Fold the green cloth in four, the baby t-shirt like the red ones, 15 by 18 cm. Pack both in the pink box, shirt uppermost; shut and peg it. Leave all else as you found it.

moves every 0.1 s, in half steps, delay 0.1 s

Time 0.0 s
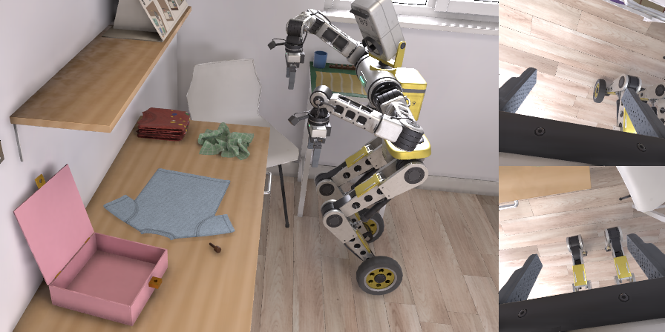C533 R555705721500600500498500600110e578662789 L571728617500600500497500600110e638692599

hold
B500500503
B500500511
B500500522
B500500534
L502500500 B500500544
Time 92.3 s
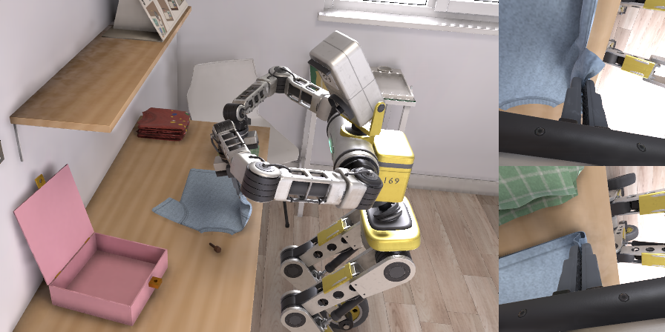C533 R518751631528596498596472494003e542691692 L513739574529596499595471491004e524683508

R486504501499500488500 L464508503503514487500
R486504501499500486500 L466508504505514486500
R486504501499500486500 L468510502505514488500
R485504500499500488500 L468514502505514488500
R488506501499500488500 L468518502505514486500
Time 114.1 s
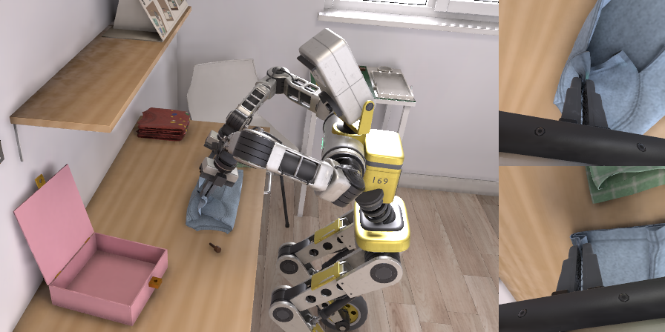C533 R483755633456590503589544494004e542692693 L484748578456589503588543520004e518664514

R508508498500500515500 L516522498509484512500
R506508500500500515500 L515522500509484512500
R504506501501500514500 L510520499509484512500
R502504500501500512500 L506518499509486512500
R500504500500500508500e500498498 L504514499509490510500
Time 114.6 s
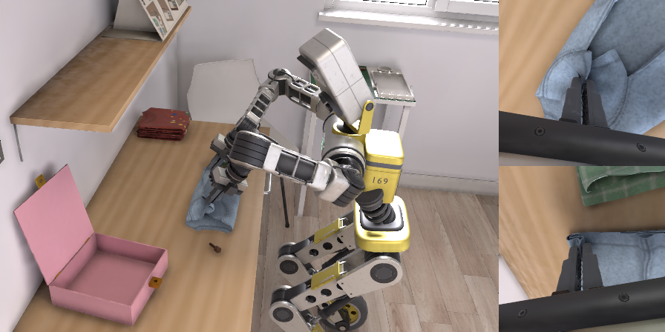C533 R484756633444583503583556495004e543694695 L488753578444583504578551537004e516667516

R500504500500500506500e500500498 L502510500506494507500
L500506500
hold
hold
hold
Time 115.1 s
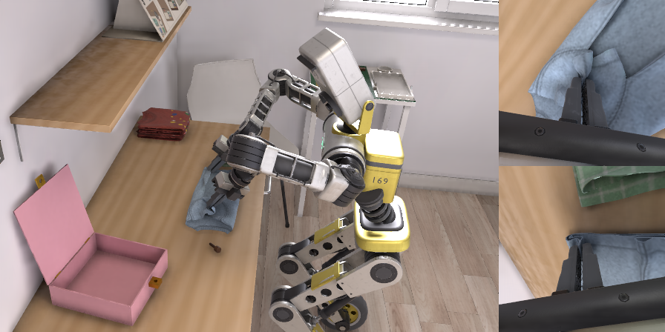C533 R485757633440580503580560494004e544695696 L489755578440580504573553543004e515669517

R498500500 L502498500
R496498501 L504496499
R494498500502502500500 L508494500
R494496500502502501500 L510494499
R494496500 L508496500
L506496500
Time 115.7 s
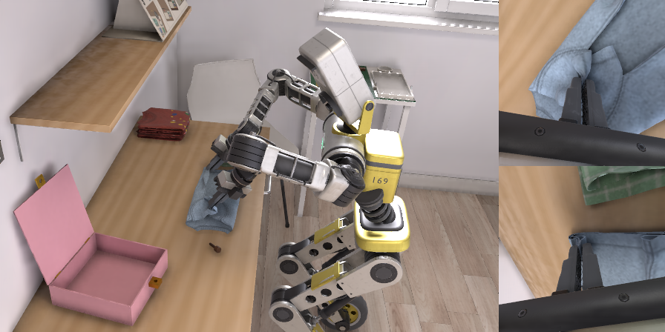C533 R483756633440580505579560494004e543694695 L490754578440580504573553543004e515669517

hold
R498500500
hold
hold
hold
R502498500500500500511 L500498500500498500511
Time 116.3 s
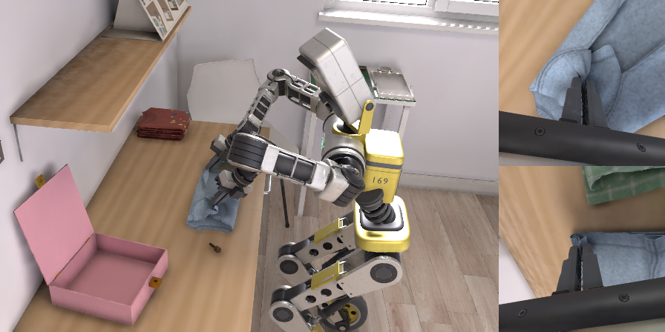C533 R483756633440580505579561494004e543694695 L491754578440580504573553543004e515668517

hold
R500496500 L500496500
R500496500500498500500 L500496498500500502500
hold
L500498500
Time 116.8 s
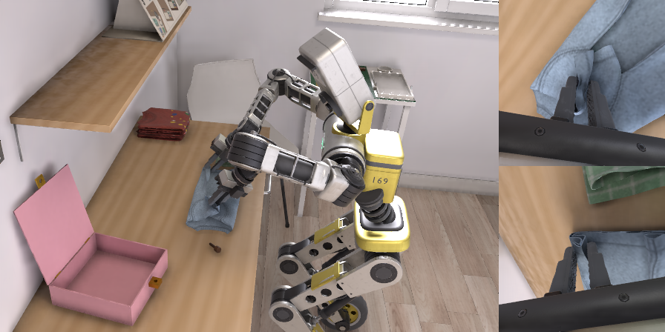C533 R483755633440580504579561495015e543694695 L491753578440580504573553544015e515668517

hold
hold
hold
R504500501499500494500 L502500500499500496500
R508502500498500490500 L506498500498500492500
R512500499498500484500 L513496501499500488500
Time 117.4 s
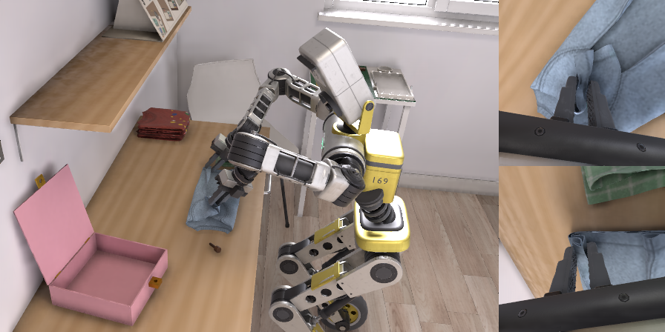C533 R484755633442581504581558495015e543694695 L491753578441581504574552543015e515668517

R516500498498502478500 L518494499499500482500
R518498499497502474500 L522492498499500480500e509486487
R522498498497500474500 L524492498500498477500e512484489
R524494498497500474500 L528490497500496475500e511488485
R526492497499498473500 L530486495502492475500
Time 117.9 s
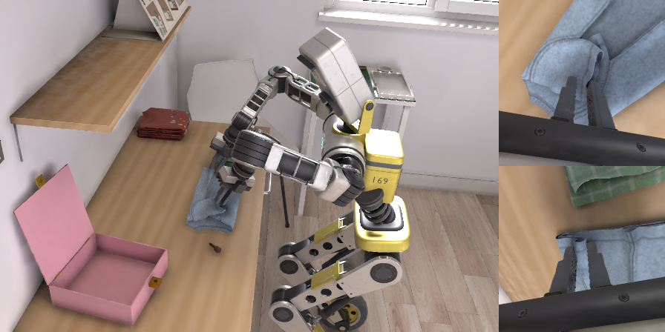C533 R489755633460592502591540493015e543691695 L497751577456590503581538544015e518665514

R524488496501492479500 L521482495503488479500
R522482497503486487500 L509478496504486483500
R519474495504482491500 L502474493502484485500
R519468493504480491500 L501470489502482485500
R518462491504480491500 L499466488503482487500
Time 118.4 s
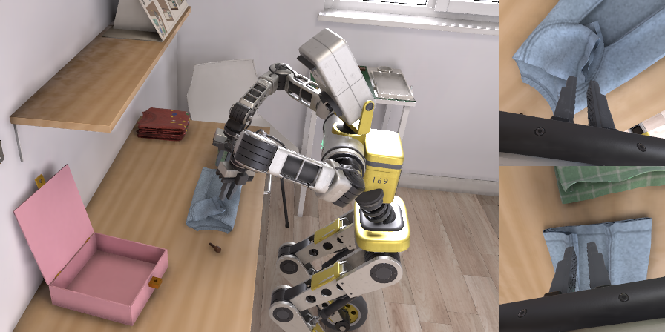C533 R495750632474597501597526504015e543688694 L501745576472596501581523555015e520664510

R516456490504480491500 L497464486503482487500
R515448488504480493500e499468490 L494460485503482487500
R515442486504480493500 L492456484503482487500
R515440488504480493500 L487454483503482487500
R512444489504482493500 L485458483503484489500e513490486
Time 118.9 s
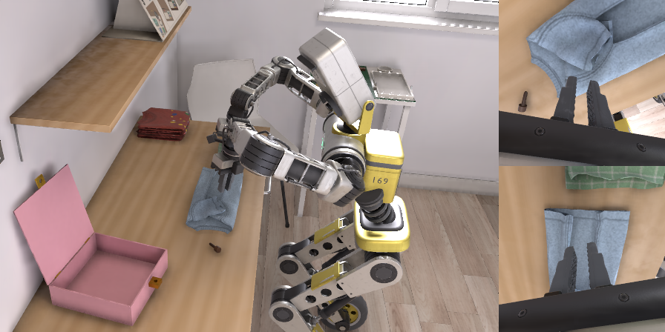C533 R499737628481598500596518523015e543681692 L499734572484599500572511568015e523662504

R508454490502486493500 L486468487502488491500
R506468492501492496500 L491478490500492494500
R503486497501496498500 L495488497
L498496499
hold
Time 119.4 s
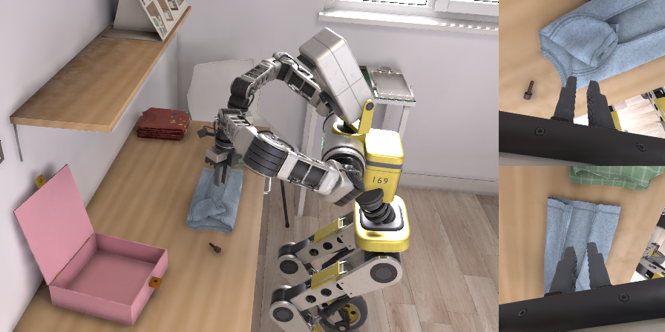C533 R501728627485599501594514533015e543677690 L497727569491600501567506574015e525661501

hold
R503500495500496502525 L495502497500498500525
R508502490503488503500 L488504493500494500500
R514504482506480507500 L480506486500488498500
R517504477508476508500 L475506484501484496500
R517506471509472510500 L471508483501482496500
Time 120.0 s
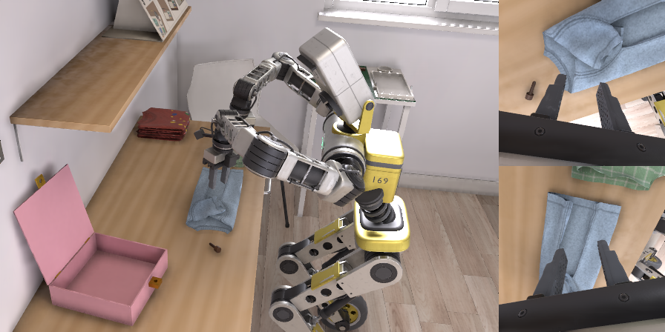C533 R503728624483598502590515540040e542676689 L494728568491600500564506577040e525662501

R518508465509470510500 L471510483501482496500
R516510459509470510500 L473512484501482496500
R513510455509470510500 L475512484501482496500
R511510454509470510500 L476512486500482498500
R511512452511468510500 L478512487500480498500
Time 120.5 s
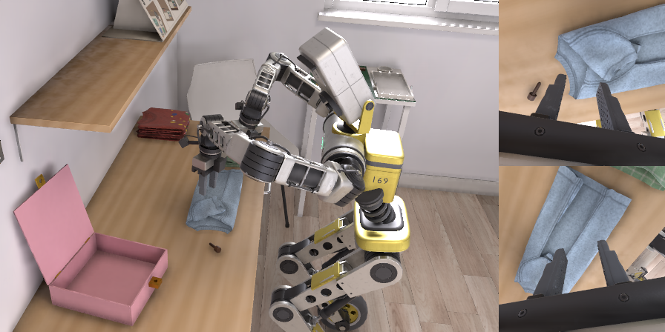C533 R507730614472596504574519565040e538675683 L487731563496600500550502587040e523665500

R508512449511468510500e478488454 L479514491501480496500
R505512447509470510500 L481514490501482496500
R502512444509472510500 L483514492499482496500
R500512442511472510500 L486514495500482498500
R498512436511474510500 L486516495502484500500e496502507
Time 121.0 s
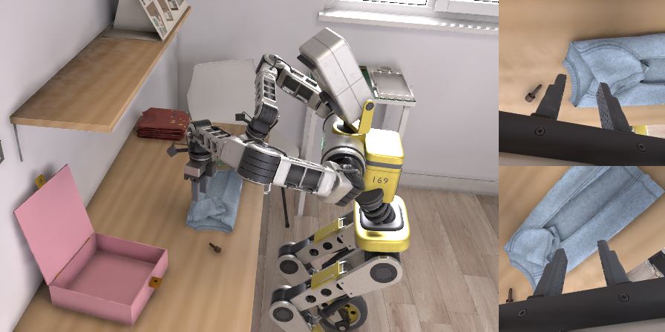C533 R509733601462593503551518584040e532672670 L482735560499600499534501594040e521667501

R497512431511478512500 L486516495500486500500
R495514423511478512500 L487518497500486500500
R493516417511478512500 L487520497500484500500
R491518416511478512500 L489520497500484500500
R491518416511480512500 L491522498500486500500
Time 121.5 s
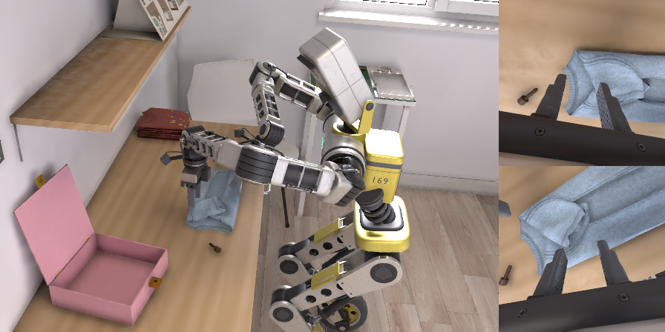C533 R507737581453588504530511595040e527672649 L478739559500600500520500598040e520668503

R490520418511480512500 L494524500500486502500
R489524422511480512500 L496526499500486502500
R487530433510482508500 L498528499500490500500
R488534443507486502500 L500528500
R490530459504492501500 L500522500
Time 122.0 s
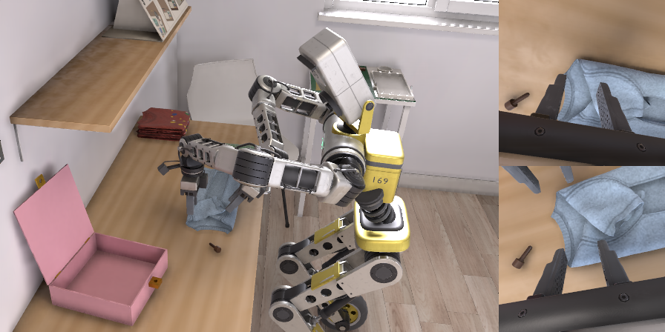C533 R505743560444583504511502599040e527676626 L477746559500600500507501600040e518671504

R494522475502496500500 L500516500
R497512488 L500508500
hold
L500500500
hold
R500500500 L500502500
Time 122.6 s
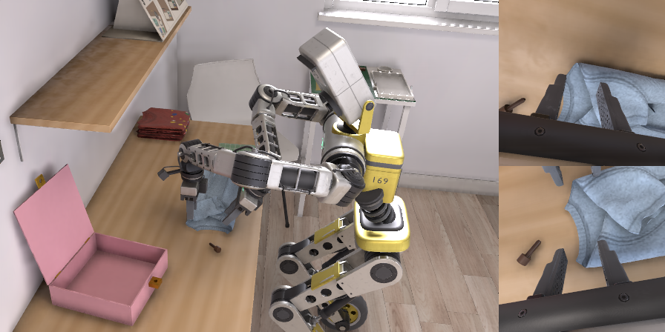C533 R503748554444583504507500600040e528680620 L477750559500600499507501600040e518673504

R500506500 L500506500
R500512502 L500512500
R501520504 L500520500
R501528504500498500500 L500526500502498500500
R501530504 L498530500
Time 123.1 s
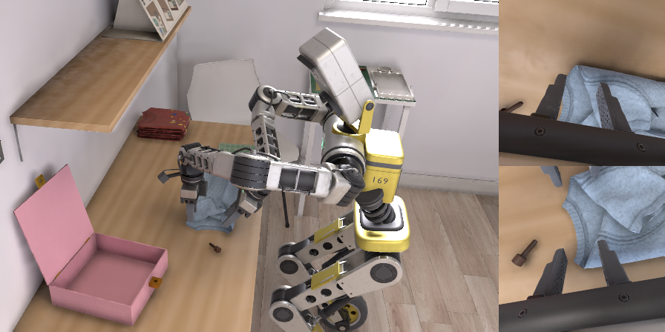C533 R503752554444582504507500600040e528681620 L477753559500600500507500600040e517674504

R503528503e494522501 L498528500e493524498
R501522504e493526504 L500522500
R500516502e494526501 L500514498
L500506500
hold
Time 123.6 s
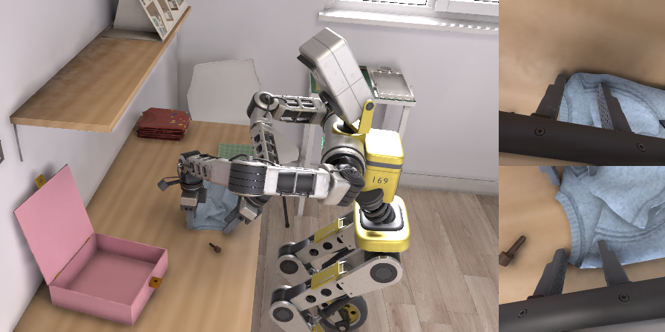C533 R503758555444583504507500600040e526686620 L476759559500600500506500600040e516678504

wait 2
R500502500 L500502500
R498504500 L500504500
R496504501
R496506501 L500504500
L500506500
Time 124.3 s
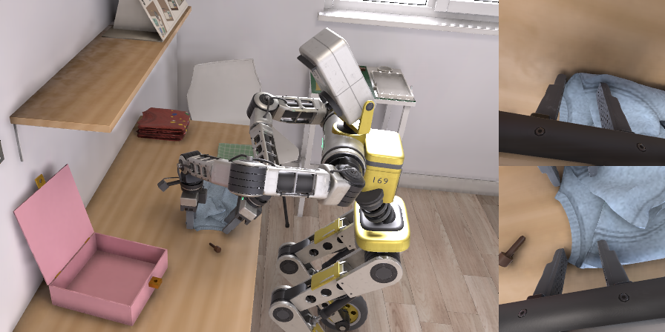C533 R503758555444582503506500600040e526687620 L476759559500600500506500600040e516679504

hold
R498504500500500500500
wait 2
R498506500500500500497 L500506500500500500497
hold
L500506498498500499497
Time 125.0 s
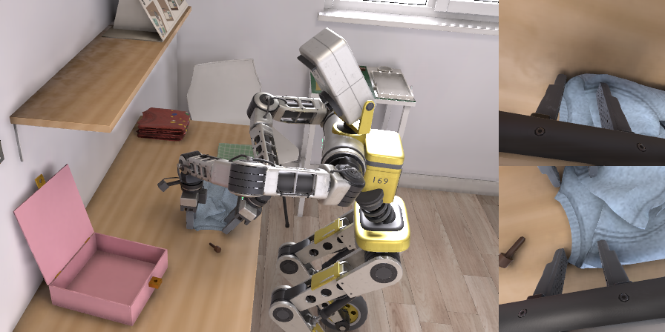C533 R503758555443582504507500600039e526687620 L476759559500600501506499600037e516679504

R500506498500500498497
L501508498498500499497
R498506499498500500497
L501508498500500500497
R500506500500498498497
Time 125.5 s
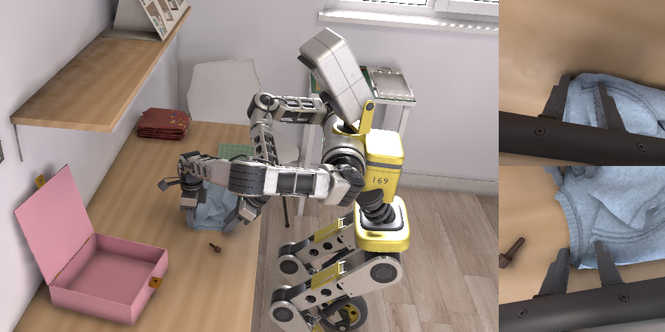C533 R503758555443582504507500600032e526687620 L476759559500600501506499600031e515679504

L501508496498500499497
R500508500498500499497
L499508496498500499497
R500506498500500498497
L501508498498500500497
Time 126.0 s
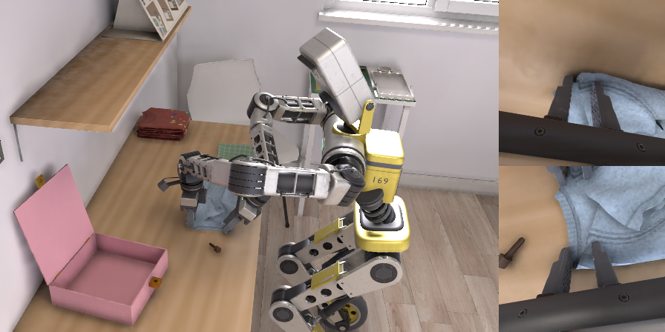C533 R503758555443582504507500600026e526687620 L476759559500600501506499600024e516679504

R500508498500500500497
L501508496498500499497
R500508498500498498497
L501508496500500498497
R500508498498500499497
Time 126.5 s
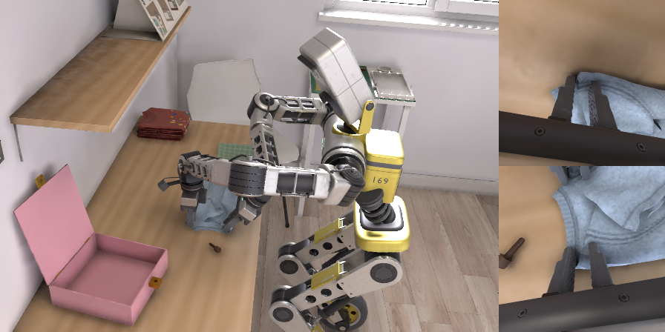C533 R502758555443582504507499600018e526687620 L476759559499600501506499600018e516679504

L500508498498500499497
R500508500500500498497
L501508498498500500497
R500508498500500498497 L501508498500500500500
L499508496500500498497
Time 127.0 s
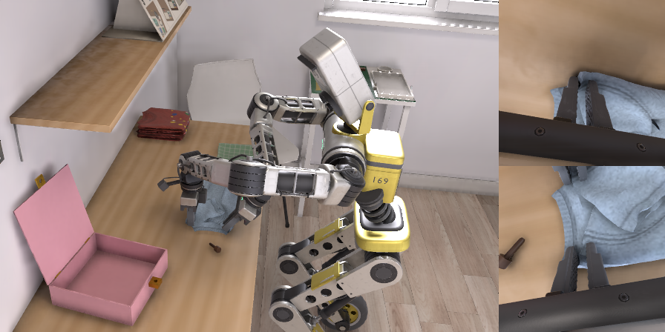C533 R502758555443582504507500600013e526687620 L476759559499600500507500600011e516679504

R500508498500500498497
L501506498500500498497
R500508498498498499497
L500508500
L500508500498500500500
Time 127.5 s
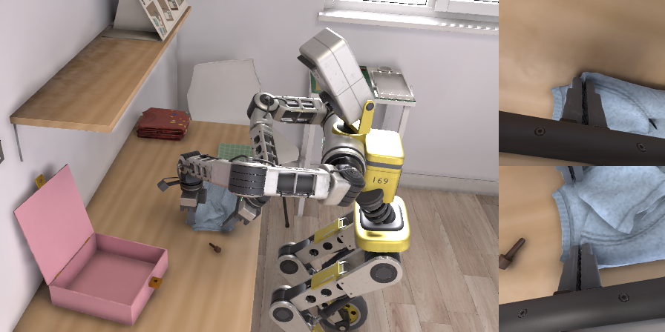C533 R502758555443582504507500600002e526687620 L476759559500600501506499600003e516679504

R500508500
hold
R500508500500500500508
hold
hold
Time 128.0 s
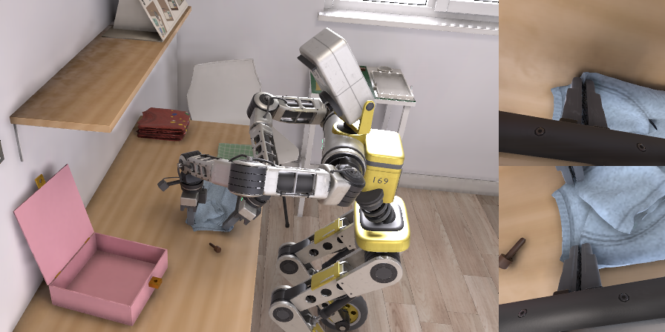C533 R502758555443582503506500600002e526687620 L476759559499600500506500600003e516679504

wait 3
R500508500501500498540 L502508500500500498539
hold
R500508500500500498500
L500506500
hold
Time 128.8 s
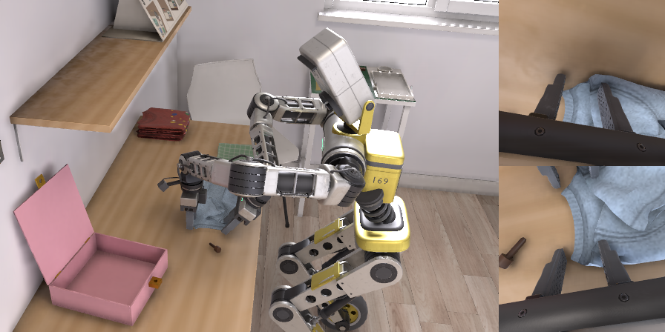C533 R502758555443582504506500600042e526687620 L476759559500600500506500600042e516679504

L500506500500500500500
hold
hold
R503502503501500498500 L500500502
R505496503503500497500 L500494502502500500500
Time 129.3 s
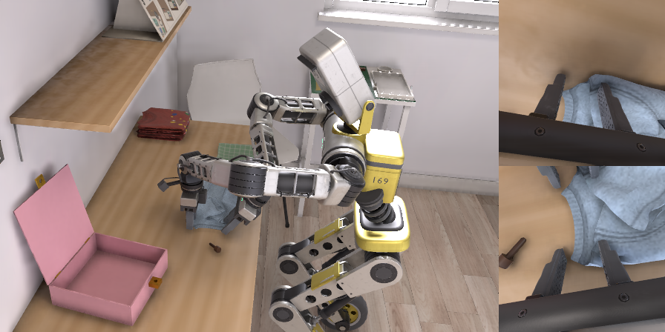C533 R502758555443582504506500600042e526687620 L476759559500600500506500600042e516679504

R503492505507500496500 L500492506506500499500
R504492507510502498500 L499492511510502498500
R501500506510502498500 L499500511510502498500
R501510504508500498500 L498508509508500500500
R501514504e499516494 L499512504
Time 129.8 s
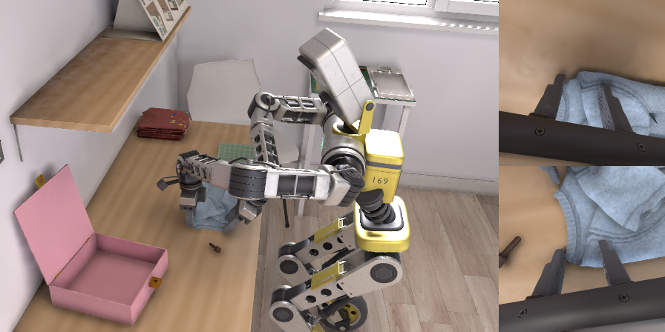C533 R503757556445583510507492599042e527686618 L476758561501600507507493600042e516680502

R500512502e496518501 L500512502
R500508500500500500500
L500506500
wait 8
L500508500
hold
hold
R500510500502500500497 L500506500500500498497
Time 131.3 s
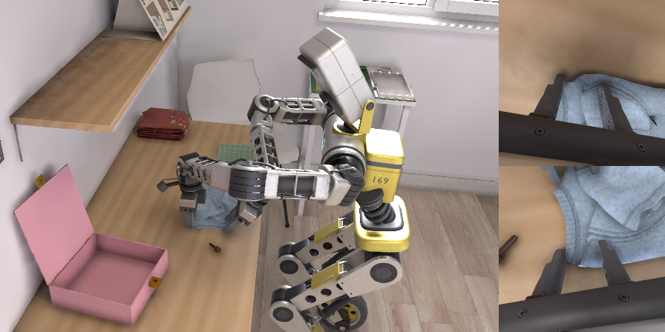C533 R503758556444582511507492599042e527688618 L476759561500600508507492599042e516681502

hold
R500508502501500498497 L500506500500500500497
hold
R500508502500500498497 L502508500500500500497
hold
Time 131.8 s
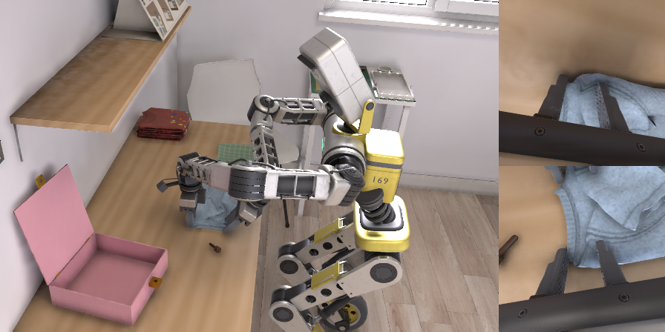C533 R503758556444582511507492599036e527688618 L476759561501600508507492599037e516681502

R499508502502500500497 L501506498500500498497
hold
R499510502501500498497 L500508498500500500497
hold
R500508502501500498497 L501508498500500498497
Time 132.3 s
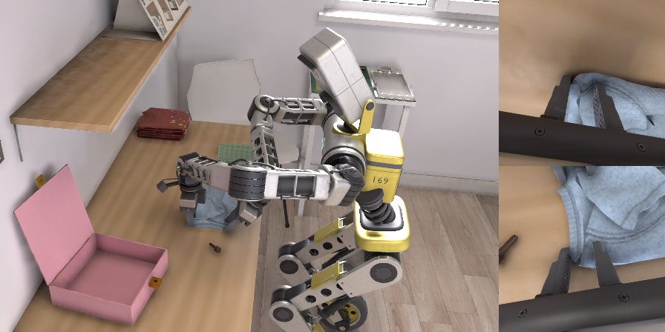C533 R503758556444582510507492599028e527688618 L476759561500600508507492599029e516681502

hold
R499508502500500500497 L501508498498500499497
hold
R500508500501500498497 L500508498498500500497
R500508500
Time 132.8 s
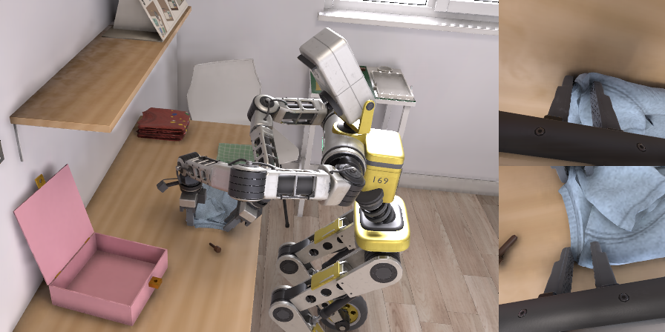C533 R503758557444582510507492599023e527688618 L476759562501600508507492599023e516681502

R500508500500500498497 L501508498500500498497
hold
R500508500500500498497 L501506496500500498497
L501508496
R500508500500500498497 L499508496498500500497
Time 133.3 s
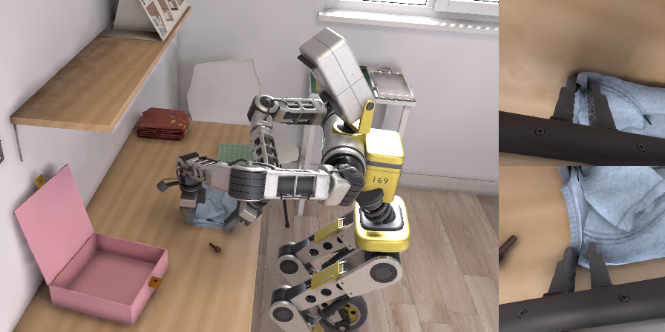C533 R503758557444582511507491599017e527688618 L476759562501600509507491599016e516681502

hold
R500510498500500500497 L501508498498500499497
hold
R500508498500500498497 L501506496500500498497
hold
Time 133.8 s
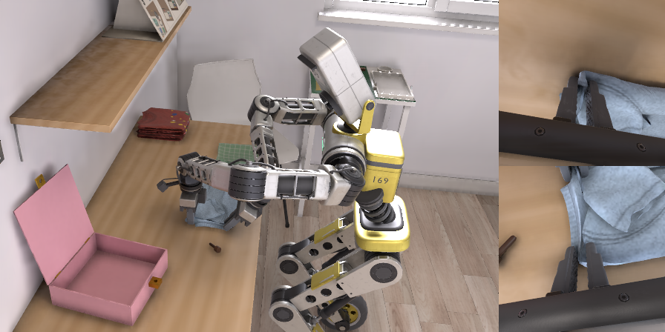C533 R503758557444582512507491599013e527688618 L476759562501600508507492599012e516681502

R500508498500500498497 L500508498498500500497
L500508498
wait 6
L500510498
hold
hold
hold
hold
R500502500494498500500 L501500498498498499500
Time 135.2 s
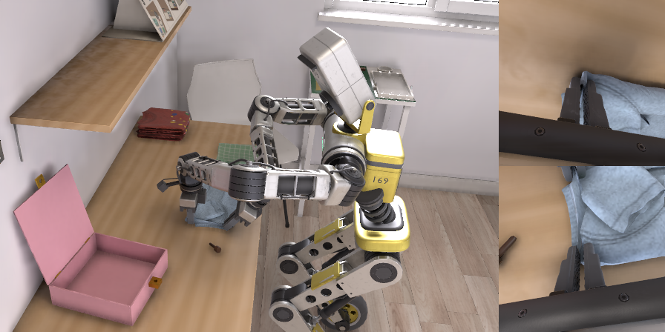C533 R503758557444582512507491599008e527688618 L476759562500600508507492599006e516681502

R500492502489498499500 L500492500495498497500
R501480510489498499500 L501478510491500498500
R501468520490500501497 L501466520490500501500
R503464530490500501500 L501464529490500502500
R503466534490500501500 L503468534490500501500
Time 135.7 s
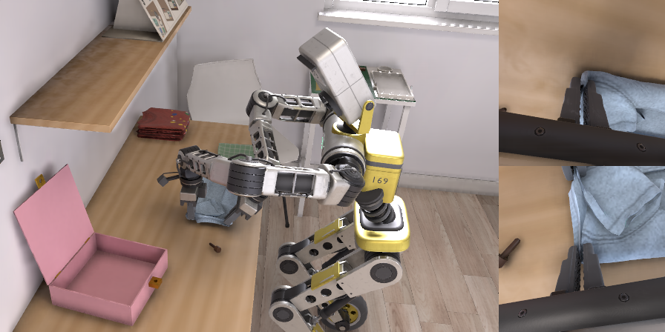C533 R503754559444583505506498600004e525685624 L476755563501600503507497600006e515678505

R502470539492500500500 L502468539490500501500
R500470541492500500500 L502468539490500501500
R503474543490500501508 L502474541490500501500
R503478543490500501500 L503478543492500500500e495482553
R503484545490500501500 L503482543494500501500
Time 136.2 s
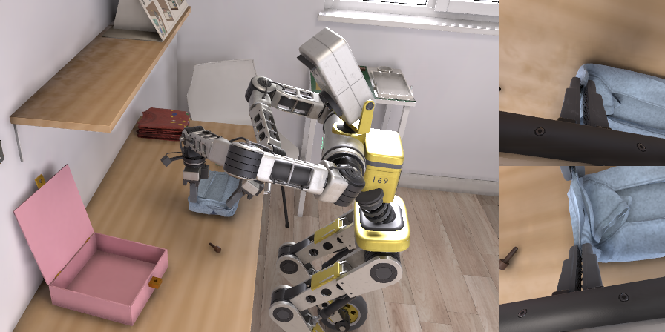C533 R504746569444583497506507600005e524680639 L477747573501600493507507600006e513674517

R503490545490500501500 L503488543494500501500
R502492547490500501500 L503492545
R502494549489500499500 L502494547
R504496548489502499500 L502494547
R504498548490502501500 L502496547
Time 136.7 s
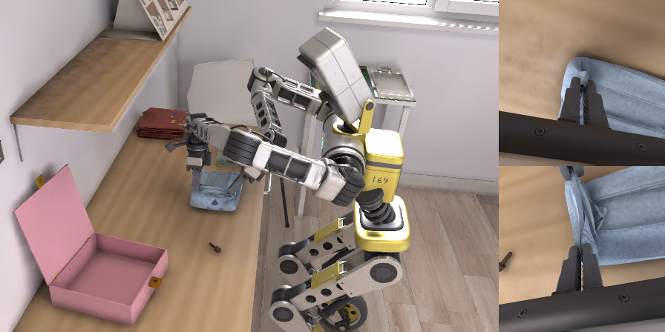C533 R505742582443582489506517598005e526679657 L478743585500599489506511599006e512672530

R502498549490500501500 L504498547
R502498549488500501500 L503500545
R504502548488500501500 L503502545e503504543
R504504547488500501500 L504504547e505504544
R502508547490500501500 L504506547
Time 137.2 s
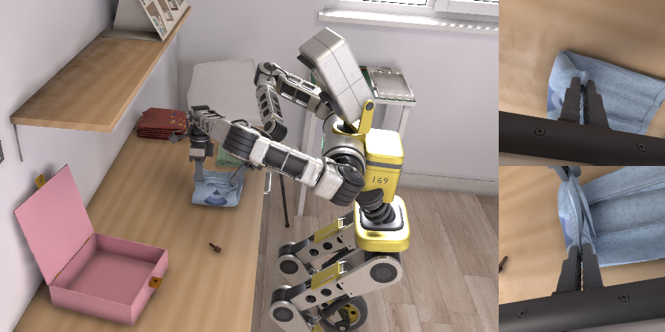C533 R506742595443580481506528596005e531681676 L478743598500599489506511599006e511674541

R502510547490500501500 L501510545
R503512545490500501500 L502512541
R504512538490500501500 L502512539
R503510528492500500500 L501510529
R501508520494500500500 L501506518
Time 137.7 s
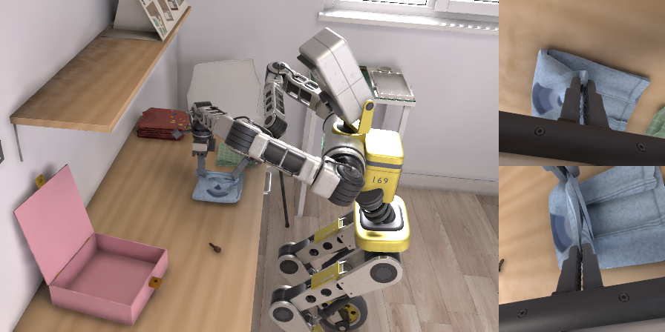C533 R506744607442577473506537593004e541687692 L479745610500599489506511599006e512678553

R501504510 L500502508
hold
hold
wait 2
R501502506498500500500 L501502504
R503504512496500501500 L501506510498500500500
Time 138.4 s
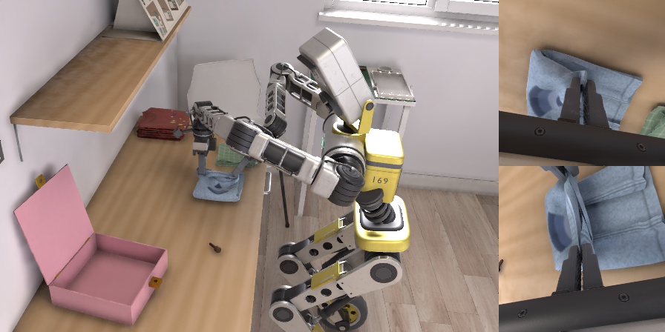C533 R507745609442576471506540592004e545688696 L479746612500599490507510599006e513679555

R505508519492502500500 L502510518494500501500
R504512526490502501500 L503514520492500502500
R505514528488500501500 L503518520492500502500
R506518525488500501500 L502520518492500502500
R503520522490500501500 L502522516494500501500
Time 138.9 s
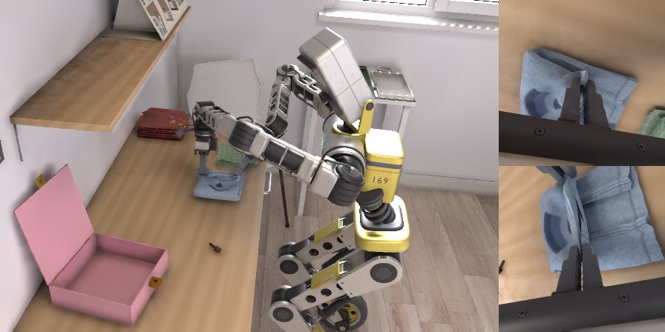C533 R508748615441573466506546588004e553693703 L480749616499599485506515599006e515683562

R505522519494500501500 L501522514494500501500
R503518514496500501500 L502520510
R502512508 L501514506
R501506504498500499500 L499506502500500500500
L500502500
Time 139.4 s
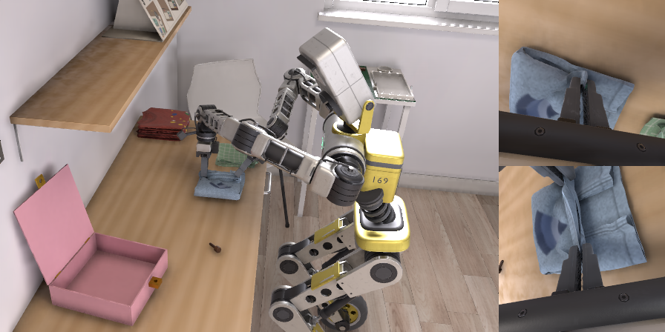C533 R509752619441571461506552585004e560698708 L480754619498598481506519598006e517687568

hold
hold
hold
R500496500 L500494500
R500492500 L500488498
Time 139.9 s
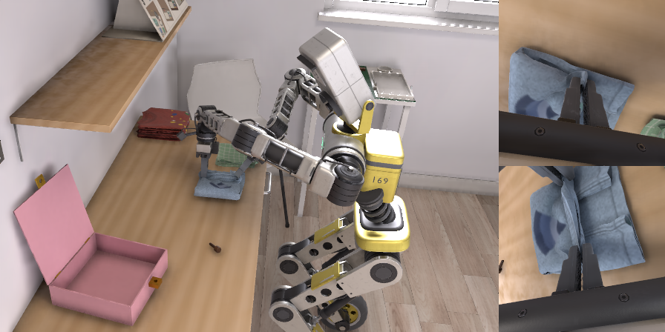C533 R509752619441571461506552585004e561698708 L481754619498598481506519598006e517688568

R500490498 L499484494
R501490496 L499484490498500500500e501482496
R501494489500500502500 L499490482494500500500
R502498485 L498498478490502501500
R501506489 L498508484488500501500
